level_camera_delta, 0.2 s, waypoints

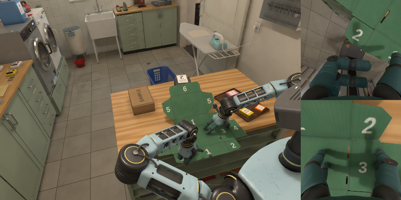R 325 847 776, -8 97 24, 96 1 29, 112, tips 19 -66 131, 19 66 131, -19 68 130, -19 -66 131. L 114 810 535, 4 100 0, 76 -2 65, 54, tips 19 92 115, 19 21 85, -19 21 85, -19 91 116. Base. Camera 1756, -5 62 79, 100 8 0

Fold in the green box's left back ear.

R500505500501500500500t499501500i500500500m500484505r500513504 L543532452486482484499t500500500i500500500m500500500r500501499 B500500500
